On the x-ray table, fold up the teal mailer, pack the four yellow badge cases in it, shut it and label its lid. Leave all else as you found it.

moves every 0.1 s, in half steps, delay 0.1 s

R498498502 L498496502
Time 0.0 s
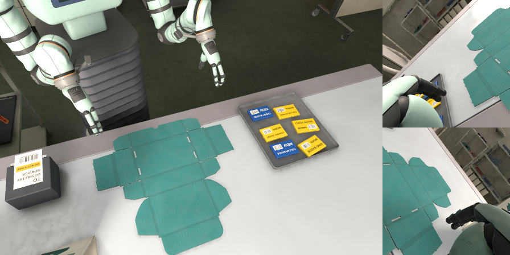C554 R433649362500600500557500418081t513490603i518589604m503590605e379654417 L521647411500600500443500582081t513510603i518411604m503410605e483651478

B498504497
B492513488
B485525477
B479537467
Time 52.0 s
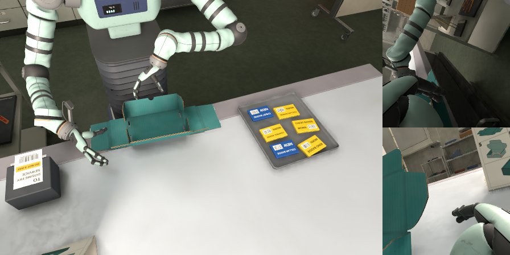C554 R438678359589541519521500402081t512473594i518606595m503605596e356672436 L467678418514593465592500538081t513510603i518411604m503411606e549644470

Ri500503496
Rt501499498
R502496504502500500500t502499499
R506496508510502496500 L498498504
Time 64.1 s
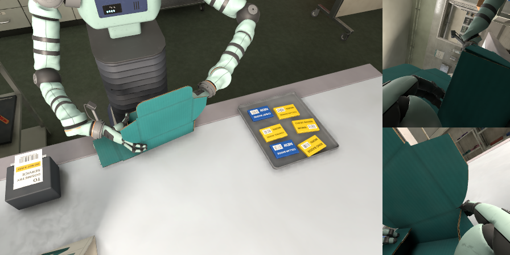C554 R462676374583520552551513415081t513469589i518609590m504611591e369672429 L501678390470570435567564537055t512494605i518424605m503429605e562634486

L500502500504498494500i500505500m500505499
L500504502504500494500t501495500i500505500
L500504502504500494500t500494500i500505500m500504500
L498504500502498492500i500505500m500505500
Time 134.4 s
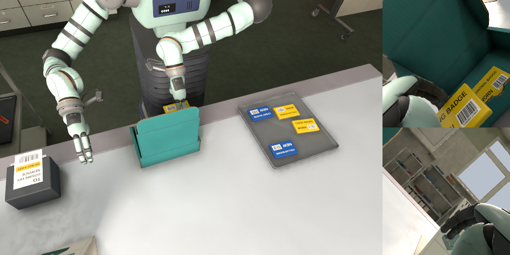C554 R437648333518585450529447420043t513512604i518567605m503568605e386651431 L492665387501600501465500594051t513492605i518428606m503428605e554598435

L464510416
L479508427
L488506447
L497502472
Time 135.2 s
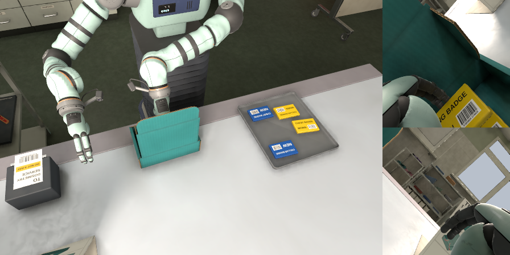C554 R437648333518585450529447420043t513512604i518567605m503568605e386651431 L483668369500600500465500594051t512493605i518429605m504429605e534608435

hold
L504496502
hold
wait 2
L502516504
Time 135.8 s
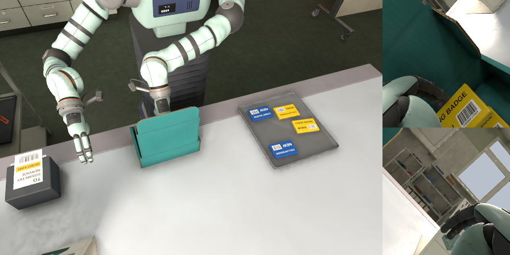C554 R437648333518585450529447420043t513512604i518567605m503568605e386651431 L484668368500600500465500594051t512493605i518429605m504429605e534608435

L504540504
L504556504
L502562502t502485499m500505500
L502546504
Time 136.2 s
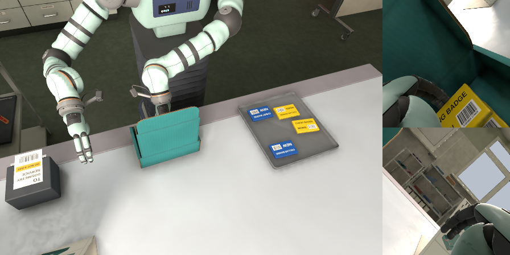C554 R437648333518585450529447420043t513512604i518567605m503568605e386651431 L484677369500600500465500594051t512493605i518429605m504429605e533613436

L502524504t501488500i500507500m500504500
L502510504t500496500i500502500m500501500
Lt499500500i500499500m500499500
Lt499501500i500499500m500498500
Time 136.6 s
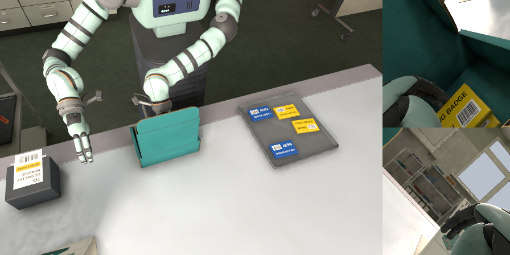C554 R437648333518585450529447420043t513512604i518567605m503568605e386651431 L484684369500600500465500594052t513493605i518429605m504428605e531618437

Lt499502500i500498500m500498500
Lt499503500i500498500m500498500
Lt499506500i500494500m500495500
Lt500508500m500495500
Lt500508500
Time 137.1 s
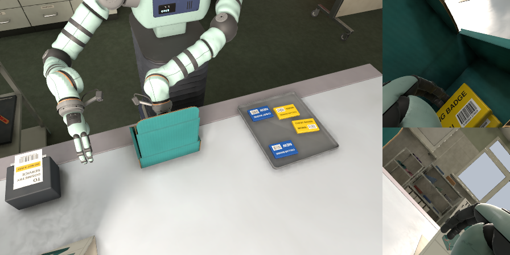C554 R437648333518585450529447420043t513512604i518567605m503568605e386651431 L484684369500600500465500594061t512497605i518423605m504424606e531618437

Lt500505499
Lt500503499
Lt500499500
Lt500498500
Lt500497500
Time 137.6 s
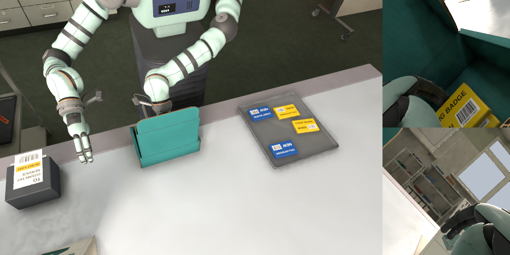C554 R437648333518585450529447420043t513512604i518567605m503568605e386651431 L484684369500600500465500594069t512503604i518421605m504421605e532618437

hold
L502492504t500499500
L502474504
L500452506e508468494
L499430516500500502500e516452491
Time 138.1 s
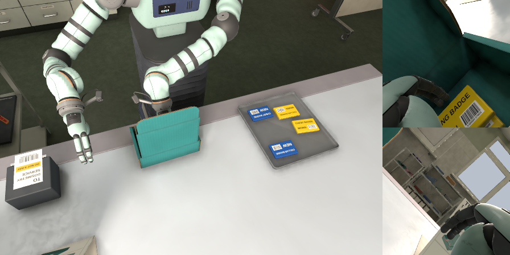C554 R437648333518585450529447420043t513512604i518567605m503568605e386651431 L484681369500600500465500594067t512501604i518421605m504421605e532617437

L503418528e530446491
L517434559e552448492
L536460586e572454495
L564476591e588458502
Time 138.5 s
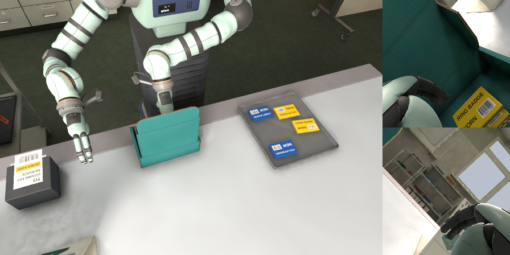C554 R437648333518585450529447420043t513512604i518567605m503568605e386651431 L486667378499600499465501594067t512501604i518421605m504421605e541605435

L586488584
L605494569
L620498554
L624500538
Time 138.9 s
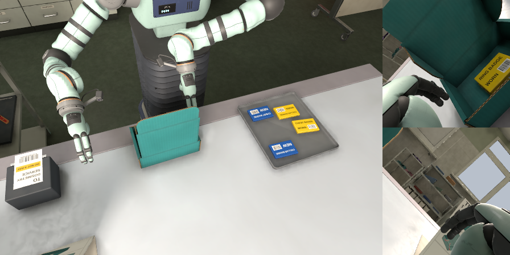C554 R437648333518585450529447420043t513512604i518567605m503568605e386651430 L506665394499600499466501594067t512501604i518421605m504421605e563596437

L625502524502502498500
L626506510502506498500
L626508498502506500500
L627506492502506500500
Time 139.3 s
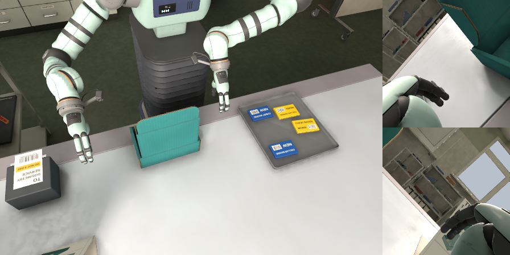C554 R437648333518585450529447420043t513512604i518567605m503568605e386651431 L537666397499600500469500595067t512501604i518421605m504421605e593597452

L625506490500506498500
L623506490500506498500e559502567
L623506490500506500500e549498564
L623506490500506500500e541500562
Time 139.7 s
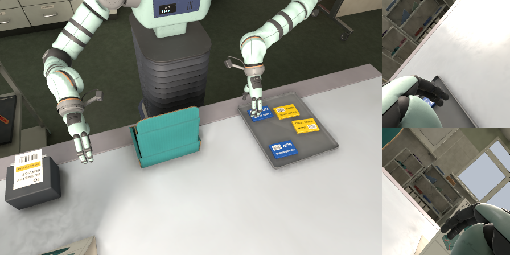C554 R437648333518585450529447420043t513512604i518567605m503568605e386651431 L561668395499600500473500596067t512501604i518421605m504421605e605598464

L625506490500508500500e532502554
L625506490498508500500
L623506490498506498500
L623506488500506498500
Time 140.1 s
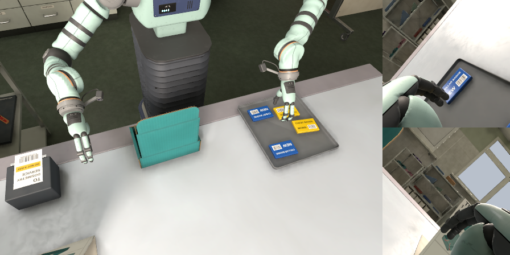C554 R437648333518585450529447420043t513512604i518567605m503568605e386651431 L589670392499600500478500598067t512501604i518421605m504421605e612598477

L617504489500506500500
L594502492498506498500
L566500495
L534500500500502498500
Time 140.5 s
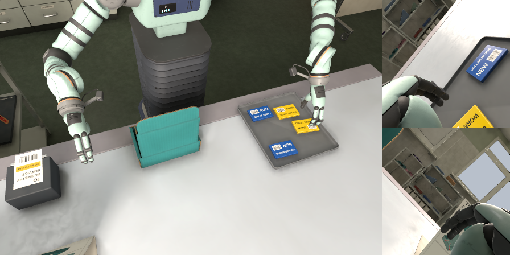C554 R438648333518585450529447420043t513512604i518567605m503568605e386651431 L612671389499600500482500598067t512501604i518421605m504421605e614599481

L510496500
hold
hold
L498498502
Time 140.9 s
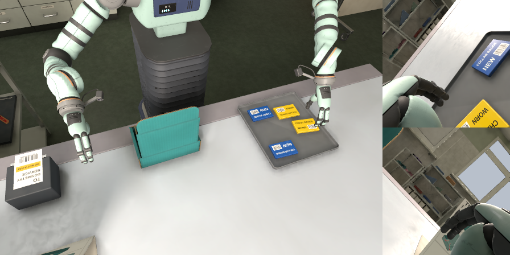C554 R438648333518585450529447420043t513512604i518567605m503568605e386651431 L615671389500600500483500599067t512501604i518421605m504421605e614600481

hold
L498498502
L496498502
hold
hold
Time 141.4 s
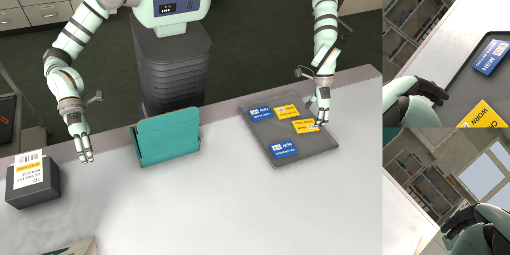C554 R438648333518585450529447420043t513512604i518567605m503568605e386651431 L614672389500600500483500599067t512501604i518421605m504421605e614600481

hold
L498516504
L498538506
L498552504e495528486
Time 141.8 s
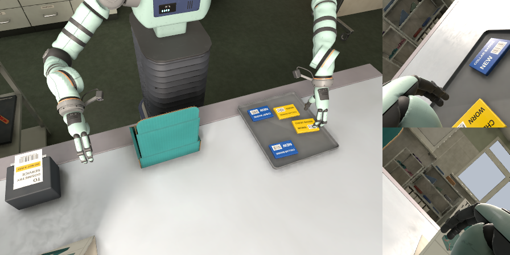C554 R437648333518585450529447420043t513512604i518567605m503568605e386651431 L614674389500600500483500599067t512501604i518421605m504421605e614601481

L498558504e493528482
L500546504
L498526502
hold
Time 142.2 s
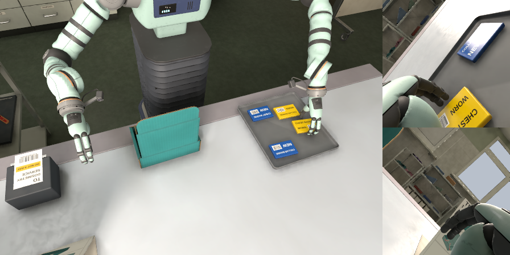C554 R438648333518585450529447420043t513512604i518567605m503568605e386651431 L614686389500600500483500599067t512501604i518421605m504421605e613607478

hold
hold
L500502502t500496500i500503500m500503500
Lt500494500i500505500m500505500
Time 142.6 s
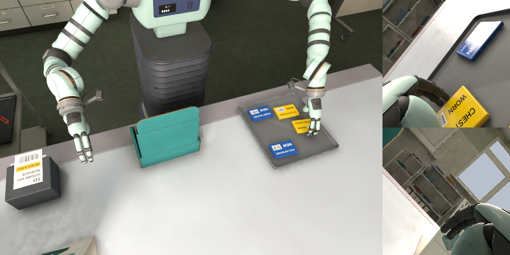C554 R437648333518585450529447420043t513512604i518567605m503568605e386651431 L614686389500600500483500599067t512501604i518421605m504421605e613608478

Lt500494500i500505500m500505500
Lt500494500i500505500m500505500
Lt500494500i500505500m500505500
Lt500494500i500505500m500505500
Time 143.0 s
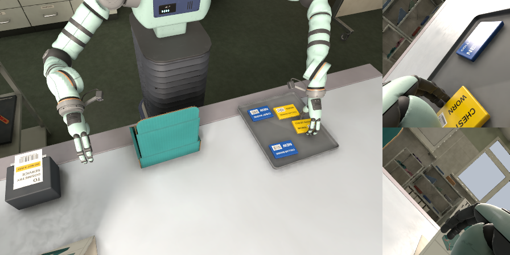C554 R437648333518585450529447420043t513512604i518567605m503568605e386651430 L614686389500600500483500599057t513495604i518426605m504424605e613608478

Li500505500m500505500
Lt500499500i500501500m500505500
Lt500498500m500500501
Lt500492500i500504500m500501500
Lt501487500i500508500m500503500
Lt501484499i500510500m500504500
hold
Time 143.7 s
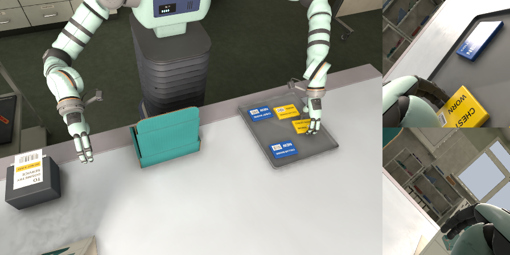C554 R437648333518585450529447420043t513512604i518567605m503568605e386651430 L614686389500600500483500599052t512493604i518428605m504428605e613608478

Lm500505500
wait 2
L500484504
L498466504
L486446503
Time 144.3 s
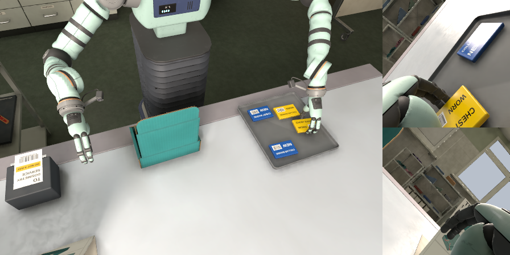C554 R438648333518585450529447420043t513512604i518567605m503568605e386651430 L614684389500600500483500599052t513492604i518428606m504428605e613607478

L468438506
L431450511500496500500
L397466511500494500500
L379478512500494500500
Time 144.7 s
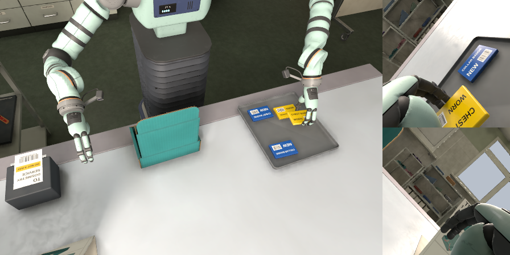C554 R438648333518585450529447420043t513512604i518567605m503568605e386651431 L603674391500600500481500598052t513492604i518428606m504428605e614601481

L369484514500492502500
L367486514500492502500e476494455
L367484516500494500500
L367484516502494500500
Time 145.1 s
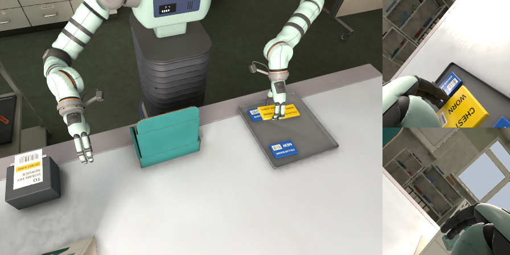C554 R438648333518585450529447420043t513512604i518567605m503568605e386651431 L574670393500600499476501597052t513492604i518428606m504428605e611599474

L367486516502492502500
L367486516500492502500e438496423
L367486514500492500500e424492420
L369484514500492500500e412492422
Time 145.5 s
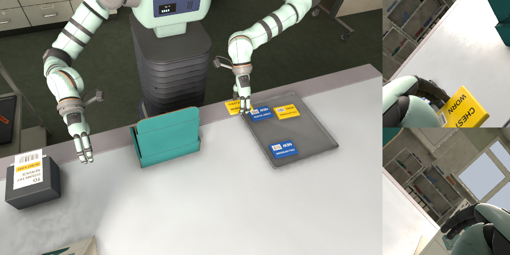C554 R437648333518585450529447420043t513512604i518567605m503568605e386651431 L541667397500600500470500595052t513492604i518428606m504428605e595598454

L369484512500494502500e403490429
L374488500500496502500
L379490486500496502500
L383494472
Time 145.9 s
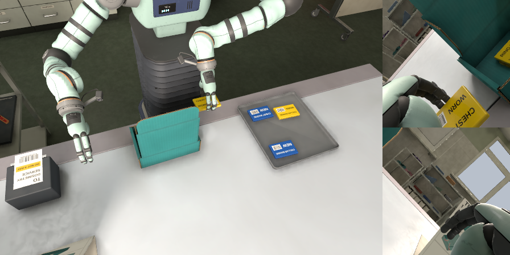C554 R437648333518585450529447420043t513512604i518567605m503568605e386651431 L516665397500600500466500594052t513492604i518428606m504428605e578596443

L388496461
L400498449
L419502438
L443506425
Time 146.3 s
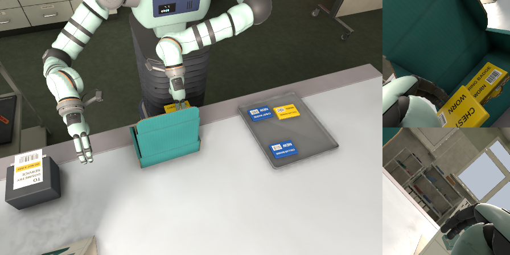C554 R437648333518585450529447420043t513512604i518567605m503568605e386651431 L492666387500600501466499594051t513492604i518429606m504428605e554599435

L466510418
L479508429
L490504447
L497500474
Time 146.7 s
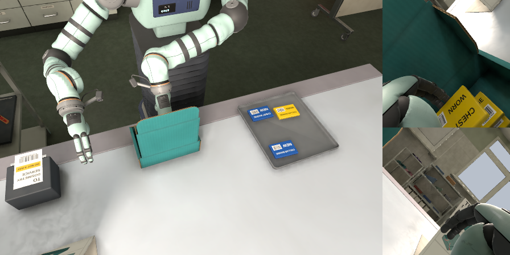C554 R437648333518585450529447420043t513512604i518567605m503568605e386651431 L483668371500600501466499594051t513492604i518428606m504428605e538607435

L502498492
L506498500498500500500
hold
L504500502
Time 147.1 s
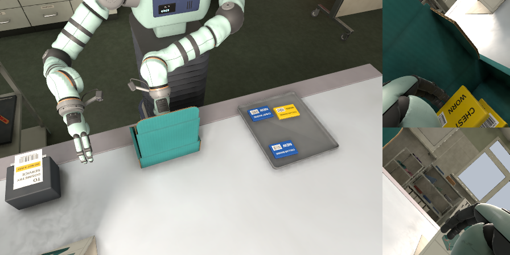C554 R437648333518585450529447420043t513512604i518567605m503568605e386651431 L483668369500600500466500594051t513492604i518429606m504428605e535608435

L504514502
L504532502
L504546500
L506552502
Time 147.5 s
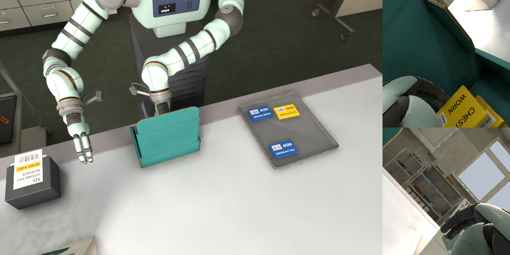C554 R437648333518585450529447420043t513512604i518567605m503568605e386651431 L484674369500600500466500594051t513492604i518428606m504428605e534611436

L506540502
L502522502t501489499i499507499m500504499
Lt500496500i500503500m500501500
L502498504t500501500i500499500m500499500
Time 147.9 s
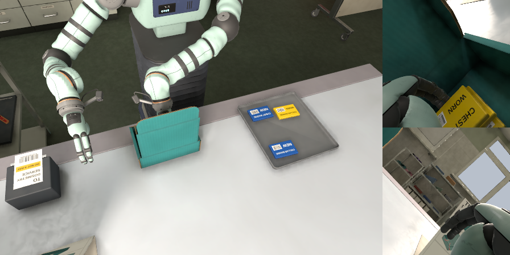C554 R437648333518585450529447420043t513512604i518567605m503568605e386651431 L484682368500600500466500594052t513493604i518428605m504428605e532617437

Lt500501500i500499500m500498500
Lt500502500i500498500m500498500
Lt500502500i500498500m500497500
Lt500507500i500494500m500495500
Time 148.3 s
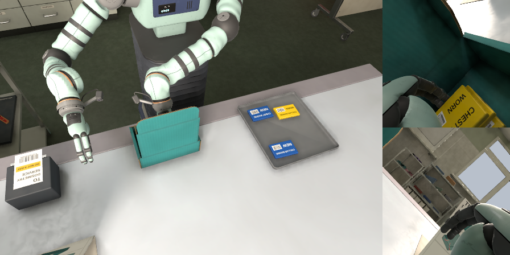C554 R437648333518585450529447420043t513512604i518567605m503568605e386651431 L484682368500600500466500594056t512494604i518426605m504426605e533617437

Lt500506500i500495500
hold
hold
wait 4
L504496504
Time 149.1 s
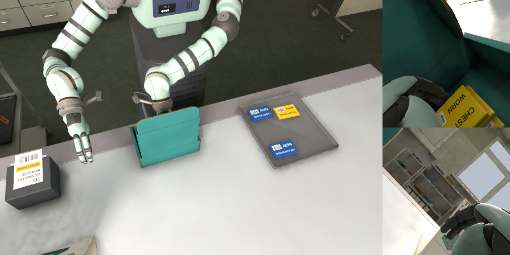C554 R437648333518585450529447420043t513512604i518567605m503568605e386651431 L484682368500600500466500594067t512501604i518421605m504421605e533617437

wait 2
L502496504
hold
L502492504
L502474504
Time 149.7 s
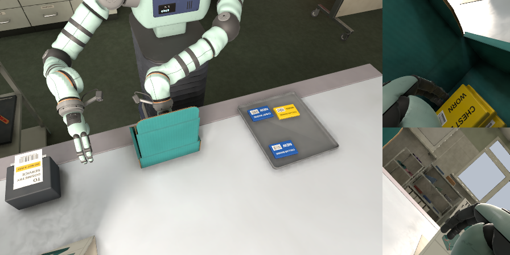C554 R437648333518585450529447420043t513512604i518567605m503568605e386651431 L485682369500600500466500594067t512501604i518421605m504421605e533617437

L502454508e504470492
L501434520
L504426536
L521444567
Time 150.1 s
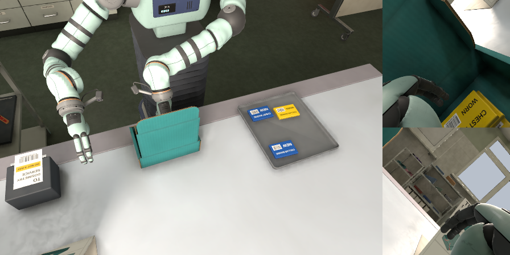C554 R437648333518585450529447420043t513512604i518567605m503568605e386651431 L485671371500600500466500594067t512501604i518421605m504421605e536610435

L542466590
L570482589
L592490578502500498500
L609496565
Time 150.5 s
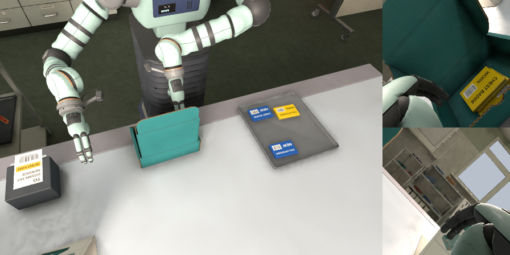C554 R437648333518585450529447420043t513512604i518567605m503568605e386651431 L496665388499600499466501594067t512501604i518421605m504421605e553601435

L618498552
L622500542e608488545
L625504534e606494555
L623506524502502500500e603502565
